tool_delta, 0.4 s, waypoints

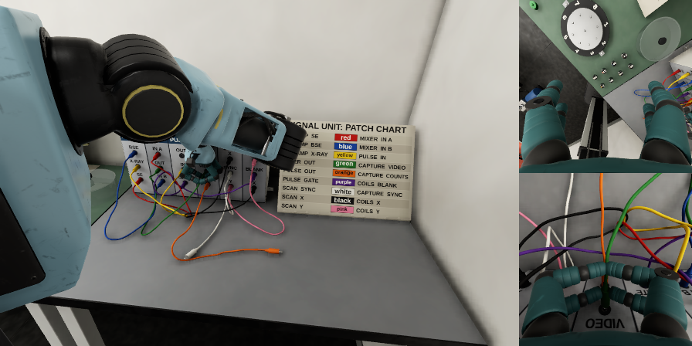R -167 427 702, 0 100 0, -100 0 9, 0, tips 19 -5 107, 19 6 107, -19 11 107, -19 -11 107. L -661 158 548, 0 100 0, 69 0 73, 112, tips 19 66 131, 19 -66 131, -19 -66 131, -19 66 131. Base. Camera 520, 1 48 88, 100 -3 0

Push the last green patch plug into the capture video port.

R497500500500500500500t500509492i500486487m500486488r500514488 L500500500 B500500500
